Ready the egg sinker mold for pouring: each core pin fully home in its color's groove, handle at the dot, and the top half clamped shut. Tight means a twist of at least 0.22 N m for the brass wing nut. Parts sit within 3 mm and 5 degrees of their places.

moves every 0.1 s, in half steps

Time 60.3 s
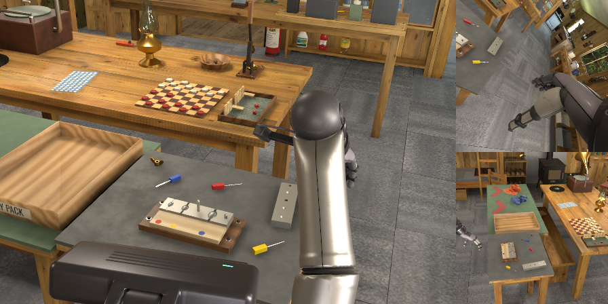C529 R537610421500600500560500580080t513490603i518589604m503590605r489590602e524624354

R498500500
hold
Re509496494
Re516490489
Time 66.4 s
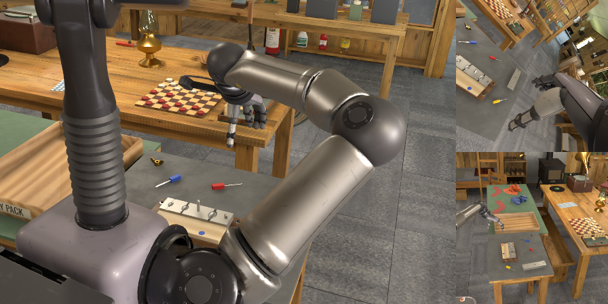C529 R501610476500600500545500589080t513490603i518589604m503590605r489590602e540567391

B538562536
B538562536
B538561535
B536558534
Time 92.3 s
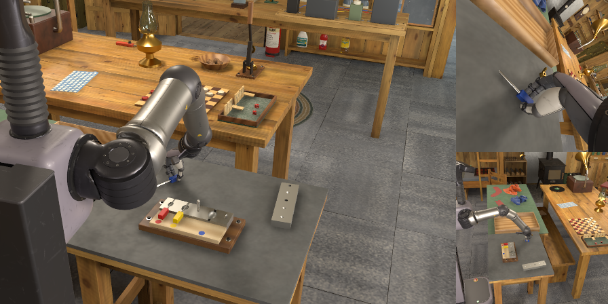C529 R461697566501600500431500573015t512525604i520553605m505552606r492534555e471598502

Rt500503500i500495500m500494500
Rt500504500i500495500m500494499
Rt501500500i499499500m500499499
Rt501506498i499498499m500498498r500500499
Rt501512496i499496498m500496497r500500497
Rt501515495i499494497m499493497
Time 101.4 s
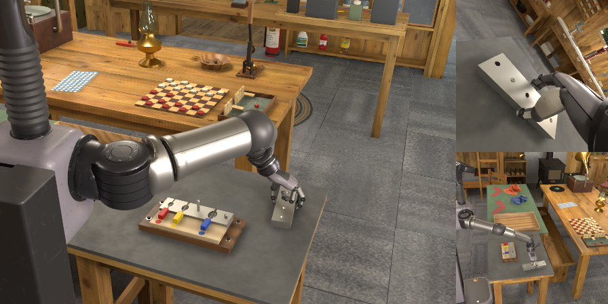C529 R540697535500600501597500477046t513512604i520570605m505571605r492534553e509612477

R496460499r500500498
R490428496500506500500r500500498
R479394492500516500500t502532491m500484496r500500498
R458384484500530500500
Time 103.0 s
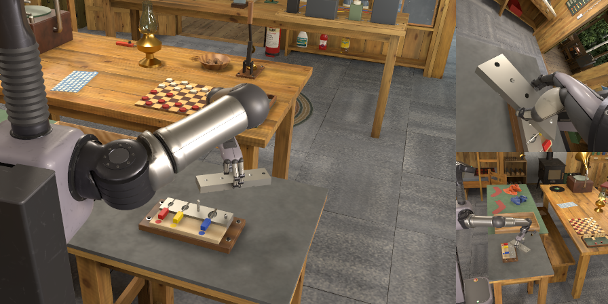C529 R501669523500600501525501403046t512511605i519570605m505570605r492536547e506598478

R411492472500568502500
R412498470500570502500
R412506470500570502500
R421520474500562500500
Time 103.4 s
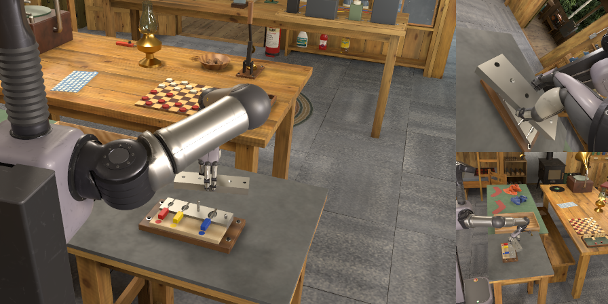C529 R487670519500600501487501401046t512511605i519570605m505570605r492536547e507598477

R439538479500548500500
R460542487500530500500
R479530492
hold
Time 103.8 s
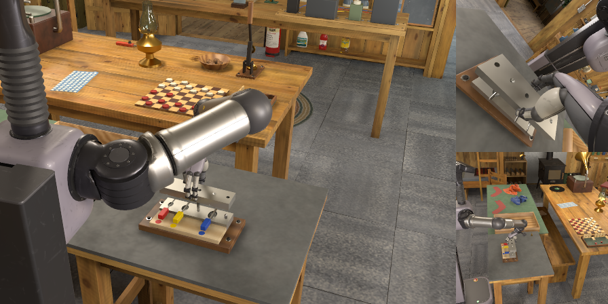C529 R480676516500600501466501406046t512511605i519570605m505570605r492536547e507601477

hold
hold
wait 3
R496498499498500498500
R494500499
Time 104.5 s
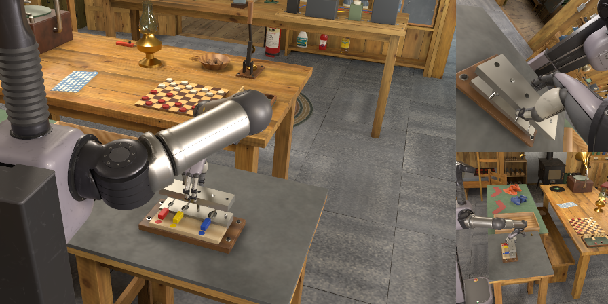C529 R479676516500600501466501406046t512511605i519570605m505570605r492536547e507601477

R494504499
R496506499498500498500
R498508500
R498510498
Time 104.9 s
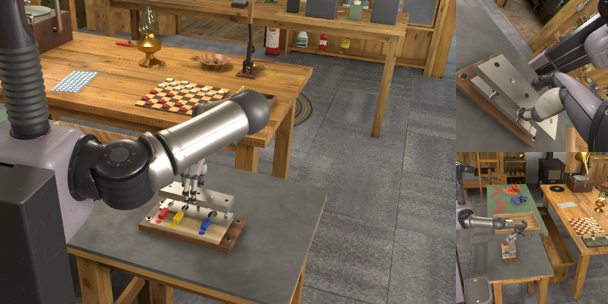C529 R479678516502600500466500406046t512511605i519570605m505570605r492536547e507602478

R498510498
R496510497
R498510500
R498510500
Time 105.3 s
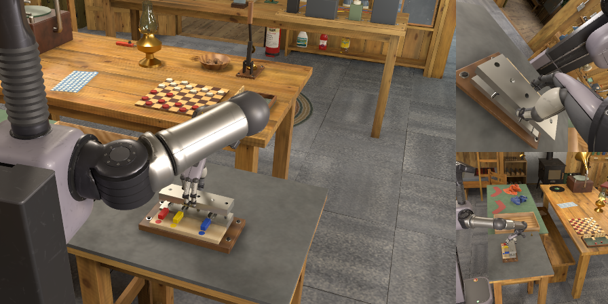C529 R479680516502600499466500406046t512511605i519570605m505570605r492536547e506603479

R498512500
R498510500
R498510500
R498510502
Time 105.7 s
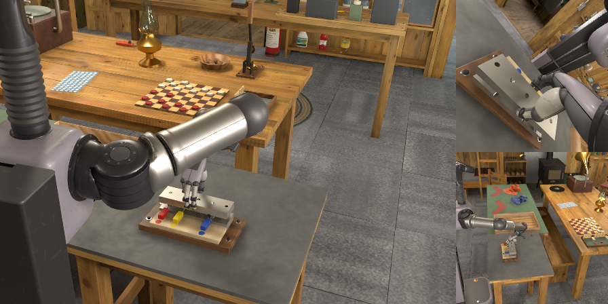C529 R479683516502600499466500406046t512511605i519570605m505570605r492536547e506604480

R498512502
R498512500
R498512500
R498510498
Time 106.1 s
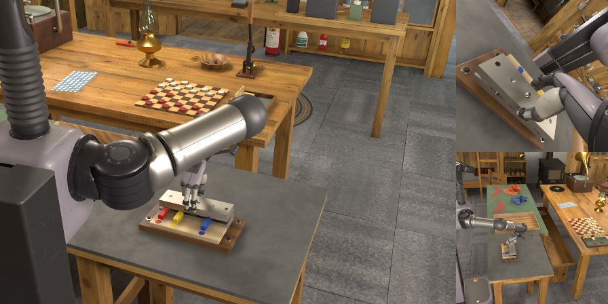C529 R479685516502600499466500406046t512511605i519570605m505570605r492536547e506605480

R496510497
R497506495
hold
R496500497
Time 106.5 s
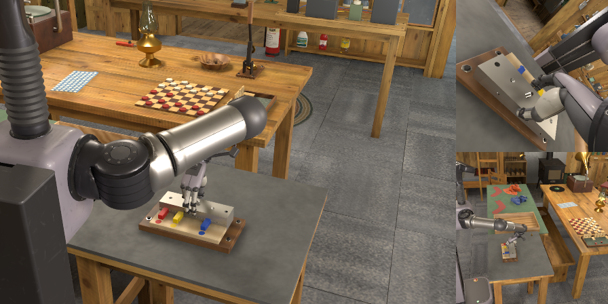C529 R479687516502600500466500406046t512511605i519570605m505570605r492536547e505606481

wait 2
R496498497t502527493i500486498m499486497
Rt501512499i500494500m500494500
Rt500499500i500501500m500501500
Rt500499500i499502500m500502500
R498498500t500498500i499504500m500503500
Rt500497500i500504500m500504500
Rt500490499i500508500m500509500r500499503
Rt500492500i501505500m500505500r500498505
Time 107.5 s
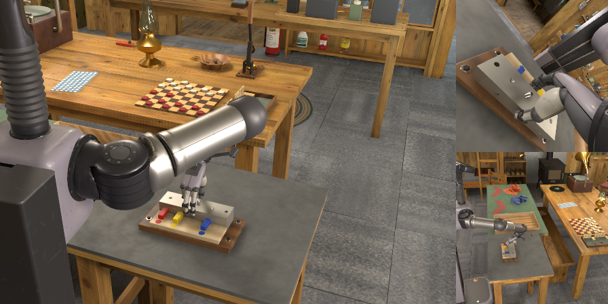C529 R479687516502600499466500406054t512507605i519574605m505573605r492536547e505606481

Rt500495500i500502500r500498506
R498484500500498498500t501500500r500499505
R495460503500494498500t500502500i500499500r500500504
R489442518500476500500t500508500i500493500m501492500r500500503
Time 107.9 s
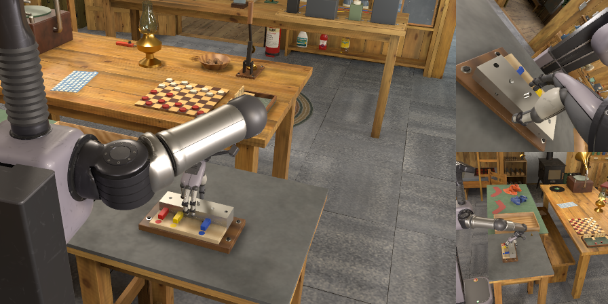C529 R479686516502600499466500406064t513500605i520577606m505578605r492534553e505605480

R477438539500450500500t500512500i500489500m501488500
R469450560500426500500t500512500i500489500m500488500
R463466571500412500500t500510500i500490500m500495500
R460480576500408500500t500503500i500495500m500494500
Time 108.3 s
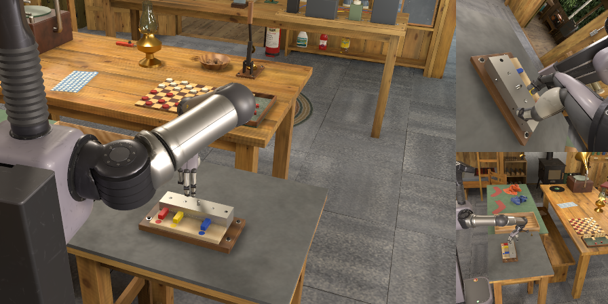C529 R475677524502600500499500400040t513513605i520566606m505566606r492534555e498601487

R460490574500406500500t500503500i500497500
R460494574500406500500i500498499m500498499
R460498574500404500500t501512498i500493499m500494498r500500499
R460500576500404498500t500503499i500498499m500498499r499500500
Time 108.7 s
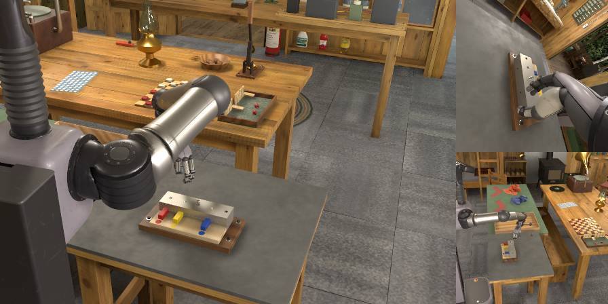C529 R469676536501600501550500413032t513517604i520561605m505562605r492534555e485601496

R460502574500404498500t500499500i500501500m500500501r500500501
R460502574500404498500t499495501r500500501
R460502574500406500500m500502501
R460504574498406500500
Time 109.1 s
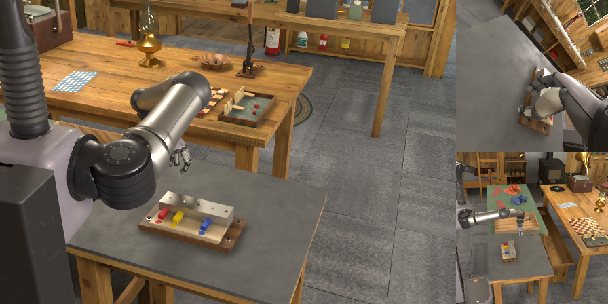C529 R463676549501600501587500450032t513516605i520562605m505562606r492534556e476601501

R460504576500406500500
R460506576500404500500
R462506575500404500500
R462506575500404500500
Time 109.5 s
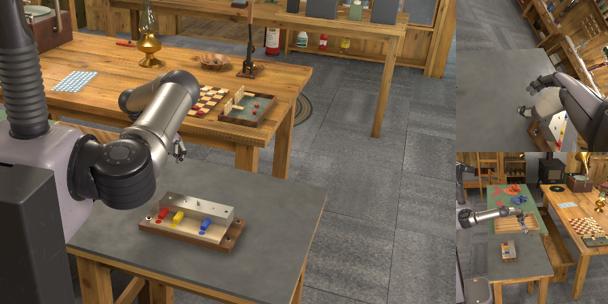C529 R457677561500600501600500501033t512516605i520562605m505562606r492534556e470601502

R462506575500404498500
R462508575500404498500
R460510574500406498500
R462512575500406500500
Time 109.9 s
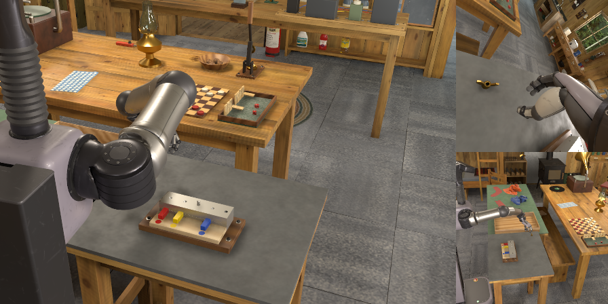C529 R451679573501600500586499552033t512516605i520562605m505562606r492534556e468602503

R462516575500406500500
R465524569500412500500
R469534560500424500500
R479536541500446500500
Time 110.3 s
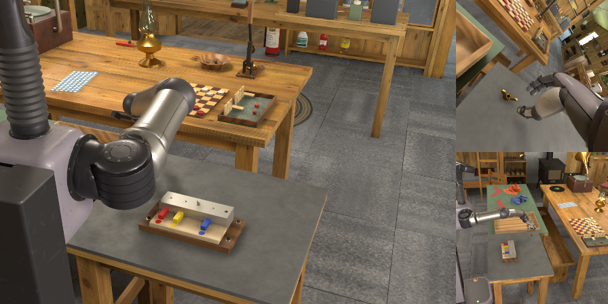C529 R446682585501600500551500586033t512516605i520562605m505562606r492534556e468608504

R488526524502468500500
R494512509
hold
hold
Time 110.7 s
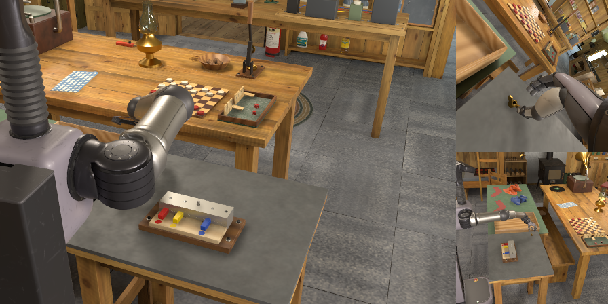C529 R444686588501600501538499592033t512516605i520562605m505562606r492534556e467611504

hold
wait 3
R499498496
hold
hold
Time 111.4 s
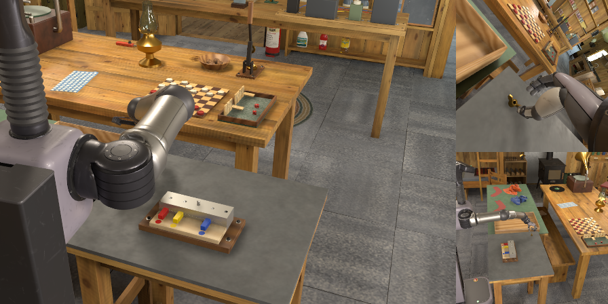C529 R444686588501600501538499592033t512516605i520562605m505562606r492534556e467611504

hold
hold
R498512500498500502500
R500528500
R500542500
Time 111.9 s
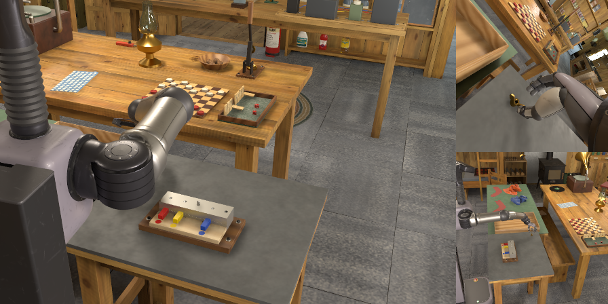C529 R444688588500600500538500592033t512516605i520562605m505562606r492534556e467612504

R500546500t500504500i500497501m500497500
R500542498t500505499i500499500m500498499r500500499
R498534498t501509499i500497500m500495499r500500498
R498524498t500505500i500494500m500495500r500500499
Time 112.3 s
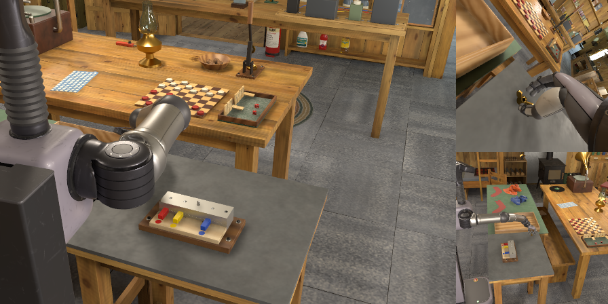C529 R444695588500600500538500592024t513522604i520560605m505559605r492534555e465617505

R498516498i500496500r500500501
R498510498t500502500i500495500m500496500r500500501
R498506498t500503500i500495500m500495500
Rt500504500i500495500m500495500
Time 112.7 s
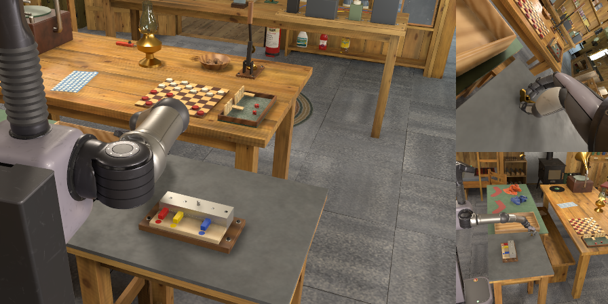C529 R444697588500600500538500592015t513525604i520553605m505553605r492534555e464619505

Ri500495500m500495500
Rt500504500i500495500m500495500
Rt500502499i500498499m500499499
Rt501508497i499497498m500497498r500500499
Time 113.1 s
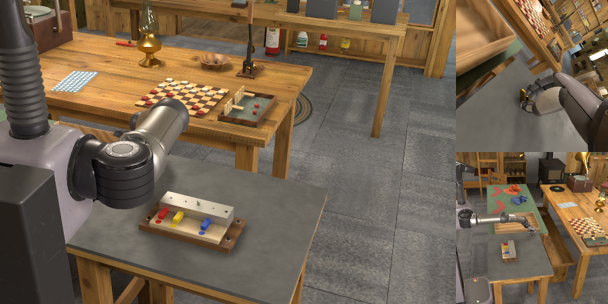C529 R444697588500600500538500592012t513526605i520550606m506550605r492534555e464619505

Rt501514495i499495497m499495497r500500497
R504496489500504500500t501515495i499494498
R513488470500512500500t501513496
R528478444500522500500m500494497r500500498
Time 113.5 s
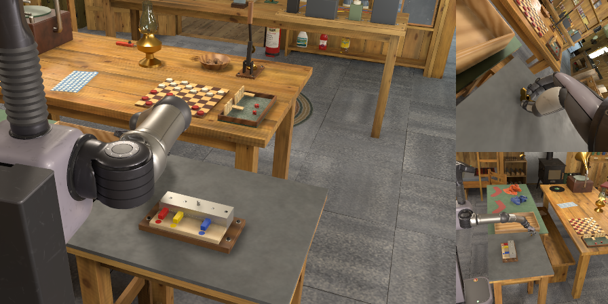C529 R445697586500600500541500591010t513528604i520551605m505551605r492534553e466618505

R541468418500532500500r500500498
R548460399500540500500t501507498i499495498m500496498r500500498
R552456389500544500500t501509497i499494498m500495498r500500498
R555456386500546500500t501510497i499493498r500500498e569438465
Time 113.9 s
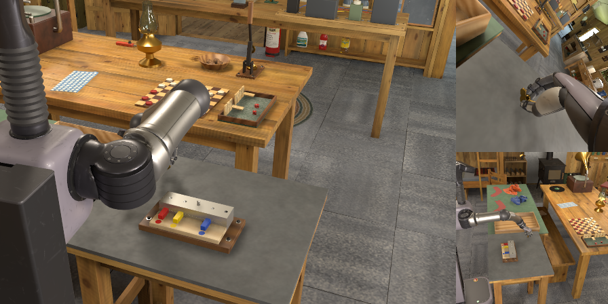C529 R453691570499600500560500580010t513528604i520551605m505550605r492534550e476606501

R555456384498546500500t501512496m500494498r500501498
R555458384498546500500r500501498
R555456382498546500500t501513496
R555458382498546498500r500501499
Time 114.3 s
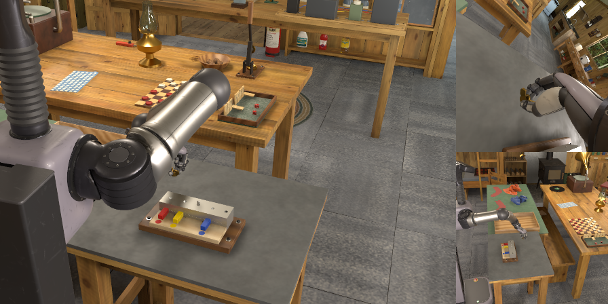C529 R461685554499600500576500565010t513528604i520551605m505550605r492535548e487597494

R555458384498546498500
R555460384498546498500
R555460384498546500500
R555462382498546500500
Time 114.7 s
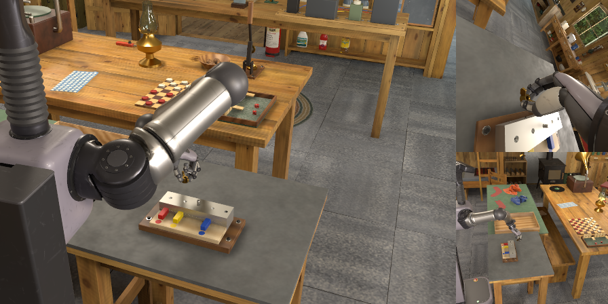C529 R471678534500600500591500541009t513528604i520551605m505550605r492535548e495590486

R555466382498546500500
R549480395498542500500t501512496i498492497r500501499e552492438
R539500416498534500500
R524512443498522500500
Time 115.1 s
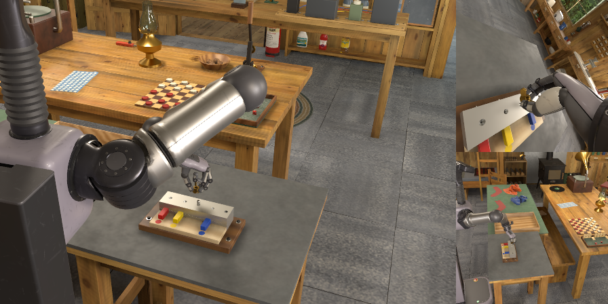C529 R479675518499600500598501521009t513528604i520551605m505550605r492536547e504588475

Rt501510497i499493498
Rt501508498i499494498m500496498
hold
hold
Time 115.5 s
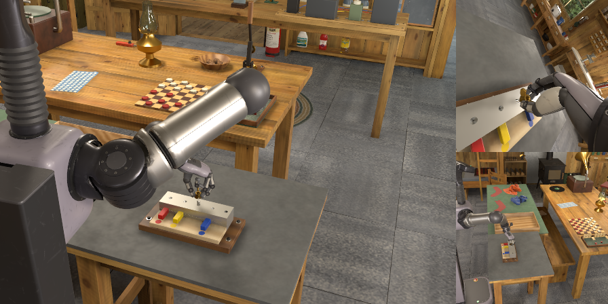C529 R480677515500600499598501518010t513527604i519551605m506550605r492536547e505589474

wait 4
R498500502
hold
hold
hold
